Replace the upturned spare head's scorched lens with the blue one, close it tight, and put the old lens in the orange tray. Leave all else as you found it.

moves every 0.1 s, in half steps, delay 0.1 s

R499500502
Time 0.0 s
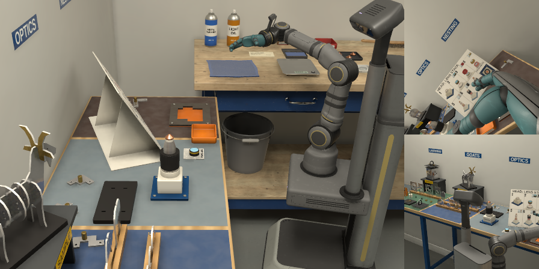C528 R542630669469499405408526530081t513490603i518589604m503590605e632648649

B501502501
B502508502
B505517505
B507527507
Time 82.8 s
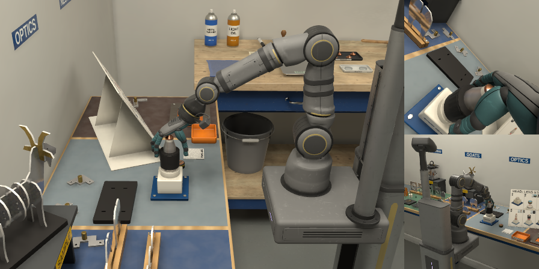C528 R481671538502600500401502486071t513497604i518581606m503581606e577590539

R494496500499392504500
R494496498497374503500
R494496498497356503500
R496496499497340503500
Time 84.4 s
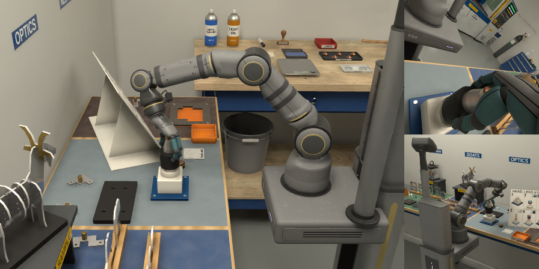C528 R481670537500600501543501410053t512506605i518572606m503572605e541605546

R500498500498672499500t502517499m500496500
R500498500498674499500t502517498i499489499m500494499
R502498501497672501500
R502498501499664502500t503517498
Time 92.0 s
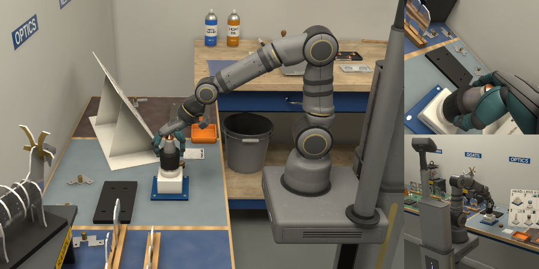C528 R481671538501600499401501510051t513509605i518573605m503572605e577590538

R498498499501588503500
R498498499502602501500
R496498501504624501500
R496498501504648501500
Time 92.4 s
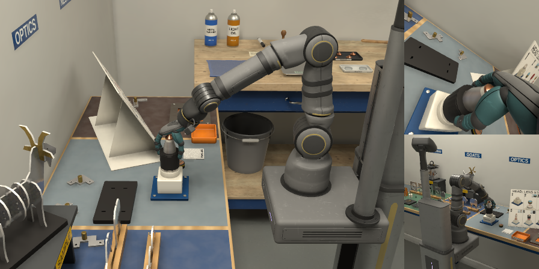C528 R481671537501600498414502550051t512510604i518574605m503572605e576590537

R496498501504662501500
R497496501504670501500
R497498501504672499500
R497498501505674497500
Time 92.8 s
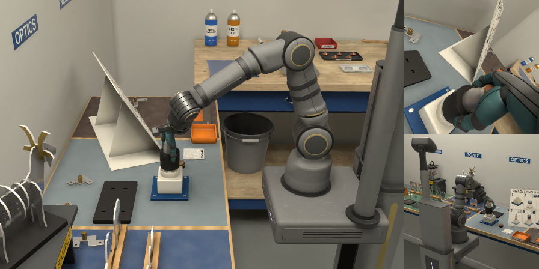C528 R481671537499600498489502599051t512508604i518572605m503571605e556595536

R499498502503674497500
R499498502503658497500t502509500i499494500m501497500
R499498502501626496500t500501500i500499500m500499500
R499498502501588496500t500499500i500501500m500501500
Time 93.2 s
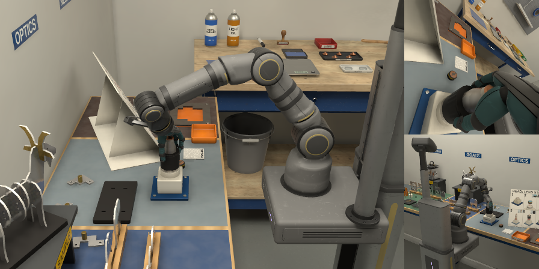C528 R481671537499600499561501579052t512507604i518572605m503571605e542603535

Ri500502500m500502500
R500498500501524498500t501499500i500503500m500503500
Rt501498500i500503500m500503500
Rt501492500i500507500m500507500
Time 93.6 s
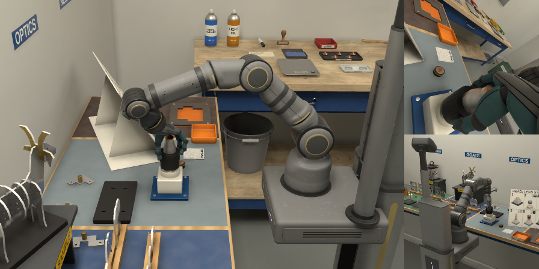C528 R481671537500600500581500559056t512505604i518575605m503574605e536608535

Rt501491500m500507500
Rt501494500
R499498502500498500500
R499500502500466500500
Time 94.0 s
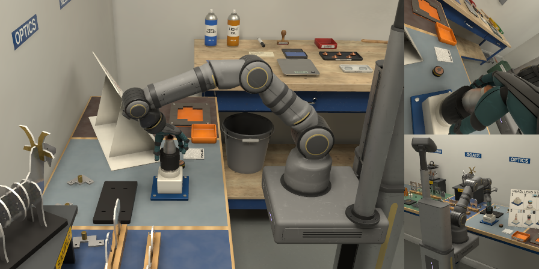C528 R481671537500600500581500558071t513497604i518581605m503581605e536609535

R499500502500418500500
R499498502500374500500e571444502
R502498501500348500500
R501496503500336500500
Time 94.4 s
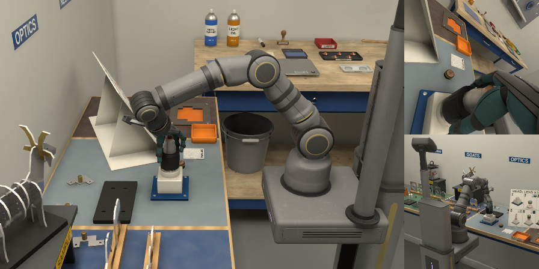C528 R480671538500600499543501590071t513497604i518581605m503581605e544602535

R500498500502332501500
R500498500502330501500
R503500499502330501500
R503500499502340501500
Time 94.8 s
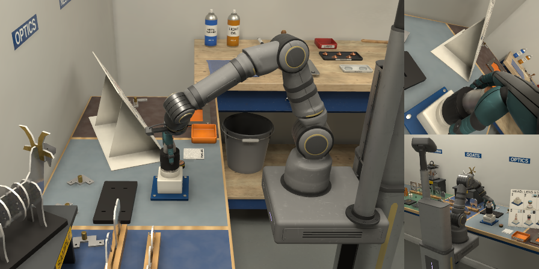C528 R480671538500600499458501591071t513497604i518581605m503581605e563593536

R503500499502352501500
R502500501500366500500
R499498502499382502500
R497496503499398504500
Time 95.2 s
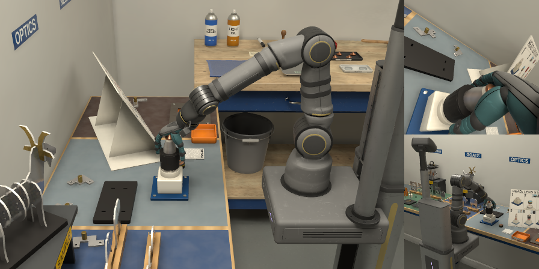C528 R481672537502600499408502539071t513497604i518581605m503581605e576590537

R495494503501408504500
R494496504501412504500
R497498503501410503500
R495498503499406502500
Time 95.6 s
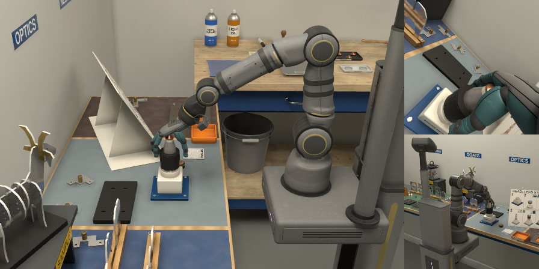C528 R481671538502600500400502493071t513497604i518581605m503581605e577590539

R496496501499402504500
R494496498499388504500
R494496498499366504500
R496496499497348503500
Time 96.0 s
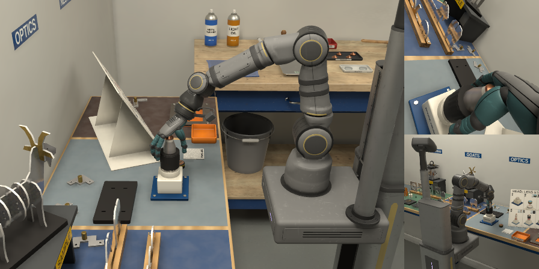C528 R481671538502600501414502449071t513497604i518581605m503581605e572591540

R496498501497336503500
R497500501497332501500
R499500502497332501500t500501500i500498500
R501500503498350499500t500507500i500493500m500494500
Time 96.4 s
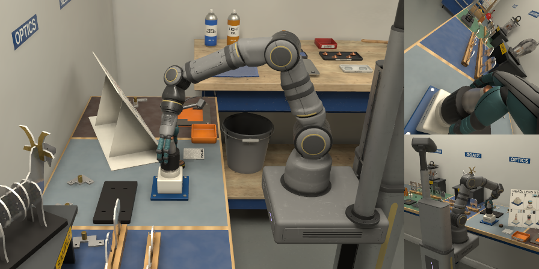C528 R480671537500600501491501400071t513497604i518581605m503581605e551598544

R503500503499382497500t500512500i500488500m500489500
R501500503499452497500t500512500i500487500m500488500
R502500501498536499500t500512500i500489500m500488500
R501498503500606500500t500507500i499495500m500500499
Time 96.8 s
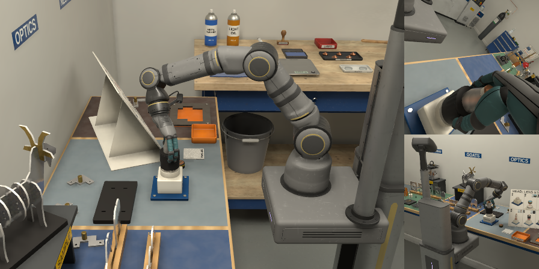C528 R480671537500600500531500405052t513506604i518571605m503570606e543603546

R501498503500648500500t501522498i499487499m501497499
R499498502500666500500t503535493i499478497m501492498
R499498502498672499500t504537491i499476496m501490498
R502500501497664501500t505538490i499473495m500487498
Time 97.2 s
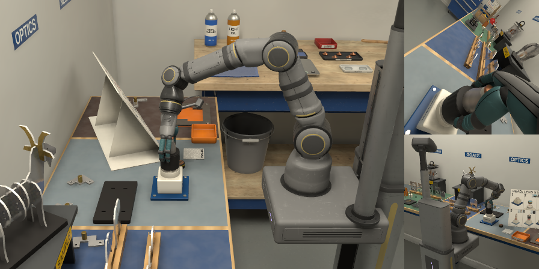C528 R480671537500600501455501411050t511508605i519571605m504570605e559594543

R501500503497650501500
R502500501499636502500
R502500501499618502500i498473494
R500500500499604502500
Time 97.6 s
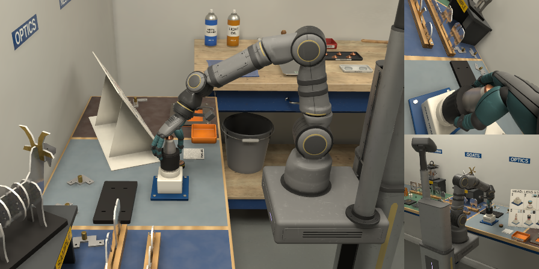C528 R481671538501600500406501466049t512509605i519571605m503571605e574590540

R500500500499592502500
R500500500499586502500
R501500498500588500500
R500500500502592501500
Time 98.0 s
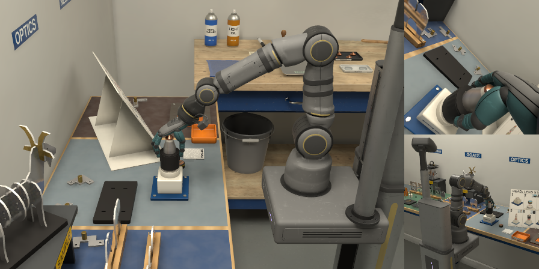C528 R481671538501600499401501512049t512509605i519572605m503571605e577590538

R498500499502598501500
R497500501503608503500
R497500501504628501500
R497498501504648501500t506536490m501487497
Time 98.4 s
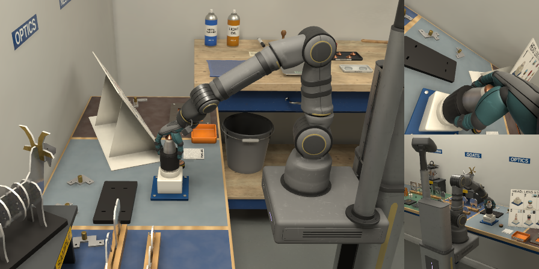C528 R481671537501600499421502562049t512509605i519572605m503571605e573591537

R497498501502664501500
R497498501504664501500
R497500501504650501500
R499500502504632499500
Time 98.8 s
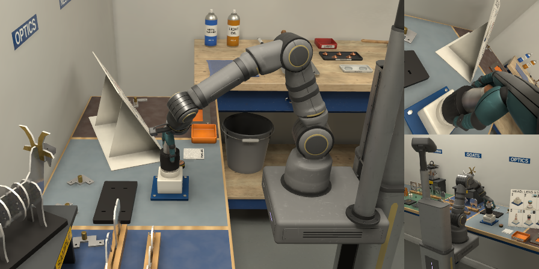C528 R481671537500600499492501600050t513508605i518571605m503570605e555596536

R499500502503616499500
R499498502501604498500
R499498502501592498500
R499500502501580498500
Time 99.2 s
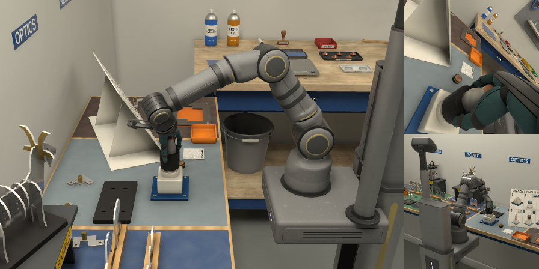C528 R481671537499600499547501588050t513508605i519571605m503570605e543602534

R499500502501570498500
R499498502501556498500
R499498502501538498500
Rt508537489
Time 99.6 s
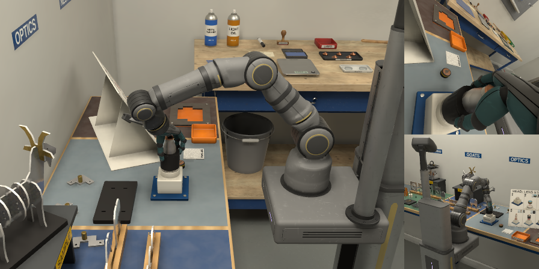C528 R480671537499600500571501570049t510509605i519571605m504571605e539606534

hold
Rt510537489
hold
hold
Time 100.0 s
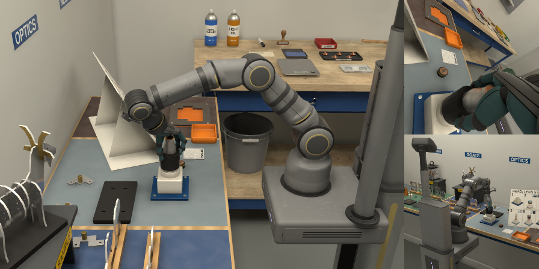C528 R480671537500600500575500567049t510508604i520571605m504571605e537607534

R501498503500516500500t511537489i497473494
R501498503500532500500
R499498502500542500500
R499498502500544500500
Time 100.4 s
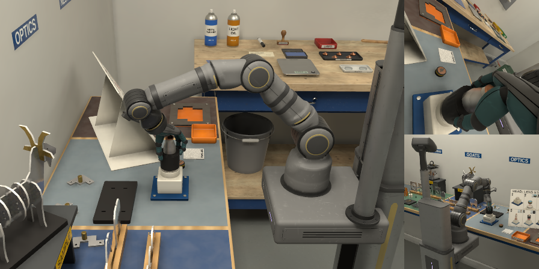C528 R480671537500600500581500558050t510508604i519571605m504570605e536608535

hold
R499498502500522500500t514538489
hold
hold
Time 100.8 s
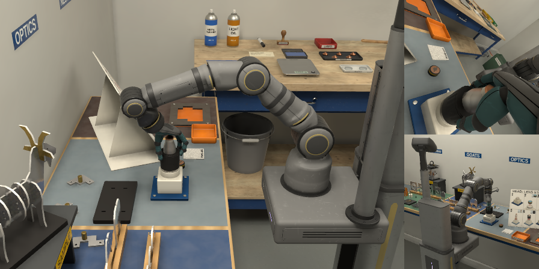C528 R480671537500600500588500548049t507509604i520570605m504571605e534610535

Rt518538489m499487498
hold
Rt513529494i498480496m499490498
Rt505510500i499493500m500496500
Rt499500500i500501500m501500500
Rt500499500i499501500m501501500
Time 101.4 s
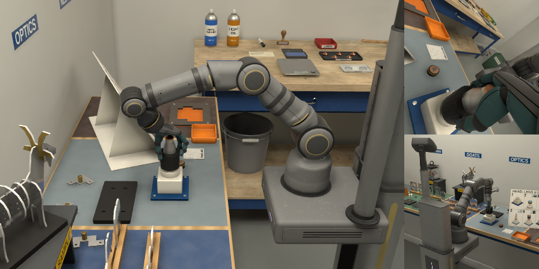C528 R481671537500600500588500547052t507507604i520571605m504572606e534610535

R499500502t501499500i499502500m501502500
Rt501498500i499502500m500502500
Rt502495500i500505500m500506500
Rt504489500i499509500m500510500
Rt504493500i499507500m500507500
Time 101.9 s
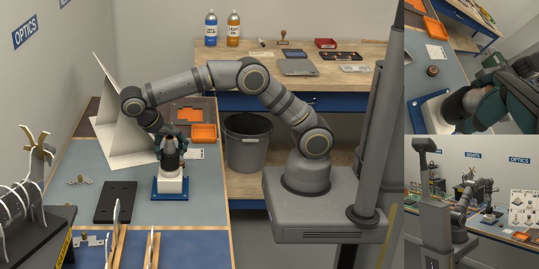C528 R480671538500600500589500546058t507504604i519574605m504575606e534610535

Rt504498500i498502500m499502500
R500496500500496500500i499498500m499497500
R500480500500486500500
R500458500500470500500e516482503
